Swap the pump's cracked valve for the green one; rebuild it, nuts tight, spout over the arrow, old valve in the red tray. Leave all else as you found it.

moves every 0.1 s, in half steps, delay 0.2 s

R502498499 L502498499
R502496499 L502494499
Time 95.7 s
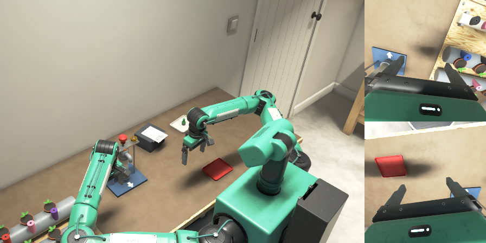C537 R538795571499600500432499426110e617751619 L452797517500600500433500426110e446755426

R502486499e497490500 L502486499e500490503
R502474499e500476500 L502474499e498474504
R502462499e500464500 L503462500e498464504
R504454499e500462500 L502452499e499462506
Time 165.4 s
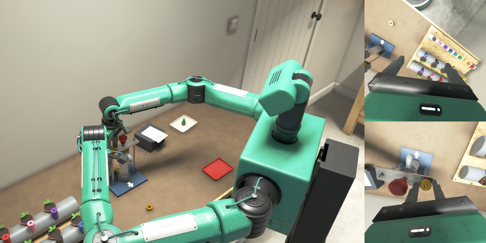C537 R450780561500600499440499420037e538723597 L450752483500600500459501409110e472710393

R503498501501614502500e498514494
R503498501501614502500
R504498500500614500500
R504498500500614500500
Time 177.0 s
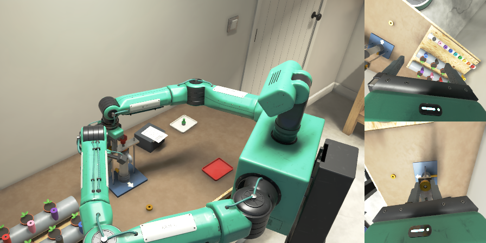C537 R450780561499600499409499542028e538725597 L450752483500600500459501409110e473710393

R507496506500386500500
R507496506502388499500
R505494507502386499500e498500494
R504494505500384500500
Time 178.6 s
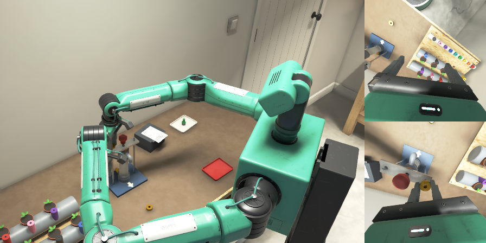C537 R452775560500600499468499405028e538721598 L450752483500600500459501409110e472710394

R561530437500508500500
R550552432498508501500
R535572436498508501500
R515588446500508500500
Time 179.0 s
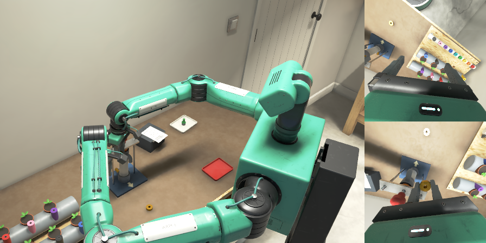C537 R462781548499600499464499407028e540725600 L451752483500600500459501409110e472710393

R503594454500508500500
R494596459500508500500
R494594459500508500500
R494596459501508502500
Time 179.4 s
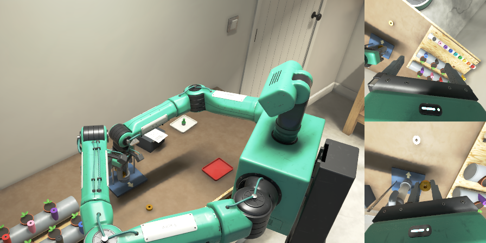C537 R463801537500600499458499409028e537735593 L450752483500600500459501409110e472710394

R493594462499508503500
R495586465499506503500
R497576471501506502500
R499560481
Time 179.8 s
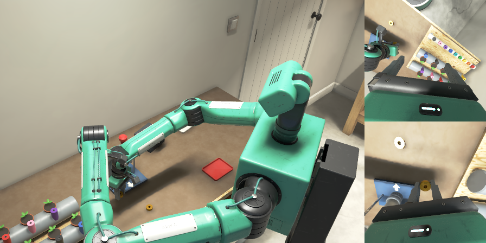C537 R461821529500600499453499412028e535746583 L450752483500600500459500409110e472710394

R501550491
R501538497
R502528499
R503514501
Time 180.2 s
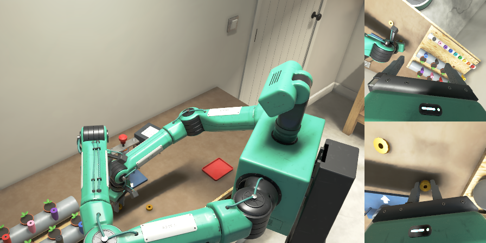C537 R460833526499600500451499413028e535751577 L450752483500600500459500409110e472710394

hold
hold
R503498501500500500514
hold
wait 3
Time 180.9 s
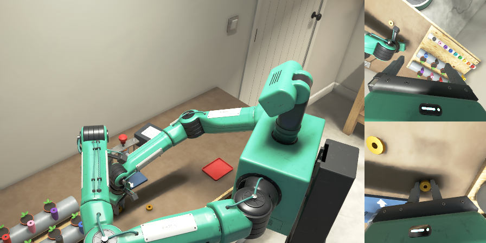C537 R460835526499600500451499413028e535752576 L450752483500600500459501409110e472710394

hold
hold
hold
R504486500500500500518
R504462500
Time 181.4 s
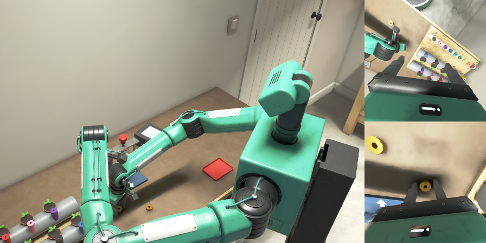C537 R460835526499600500451499413042e535752576 L450752483500600500459501409110e472710394

R508444488492500501500
R518442465481498501500
R527444444468498502500e518510527
R532448431456496503500
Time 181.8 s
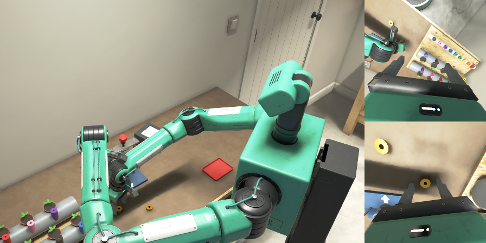C537 R462826522499600493452494413060e536749581 L450752483500600500459501409110e472710394

R533450426450496503500
R534446424448496504500
R536436423446496505500
R537430427447496506500
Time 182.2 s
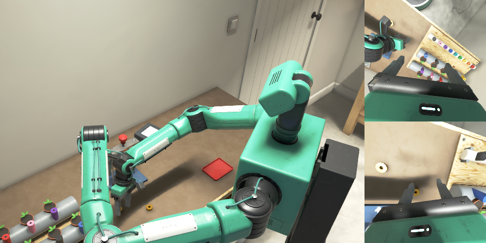C537 R467816509497594465454468417060e542755587 L450752483500600500459501409110e472710394

R535422432447496508500
R534414435447498508500
R531408442447500508500
R528406448448500510500
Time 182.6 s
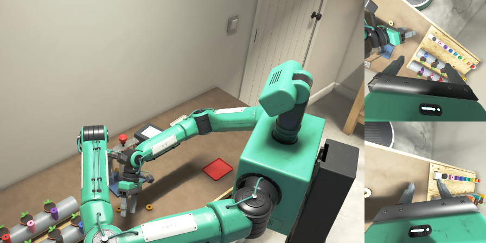C537 R474801494494574433459436434060e550763591 L450752483500600500459501409110e472710394

R527402455449500512500
R524396464450504514500
R521392472448508515500
R520392479448508515500
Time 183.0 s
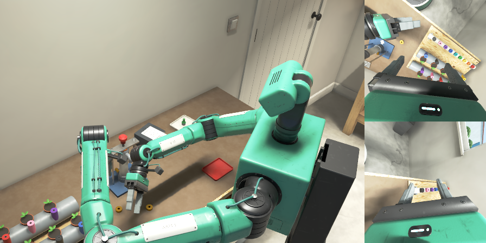C537 R480778483488539409466412466060e558773591 L450752483500600500459501409110e472710394

R517392489450510514500
R513392499450514516500
R510394509450518516500
R509398516451520513500
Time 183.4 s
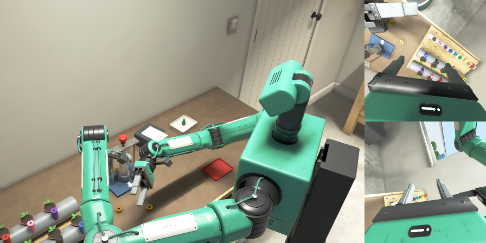C537 R483758481480508402474404498060e567784586 L450752483500600500459501409110e472710394

R504404526452524511500
R502410536455528507500
R497424546458532504500
R496440553461534499500
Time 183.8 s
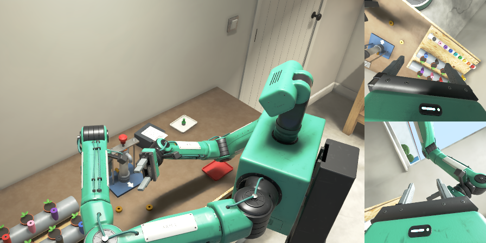C537 R484735487463469412486408538060e576794577 L450752483500600500459501409110e472710394

R492470551471536492500
R492506538483532485500
R492530527493530481500e498450607
R489544526494528479500e468398655
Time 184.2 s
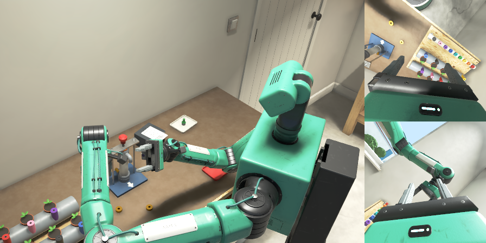C537 R482729496442456432494419558060e584798576 L451752483500600500459501409110e472710394

R483554537488530477500e465400626
R472552548481532473500
R474532554469530478500
R476520557462530481500
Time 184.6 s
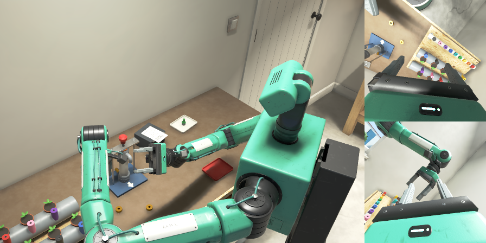C537 R478739504422462450494426567060e580783599 L450752483500600500459500409110e472710394

R477522561461532483500
R479528565461532483500
R481534566461530483500
R488538565461530483500
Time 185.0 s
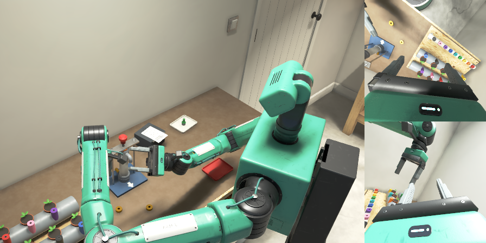C537 R472745517409463480502448585060e586791591 L451752483500600500459501409110e472710394

R491542564459532484500
R496548560459532484500
R498554559461532483500
R502562558464534485500
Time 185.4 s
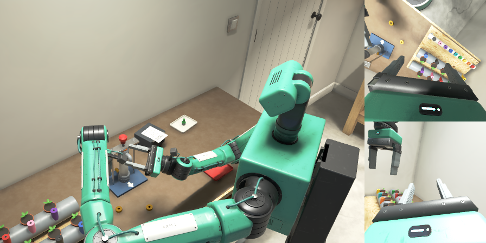C537 R470754530404473510517473595060e591799580 L450752483500600500459500409110e472710394

R507568555465536484500
R513576549467536481500
R518578545467536481500
R522584539471540482500
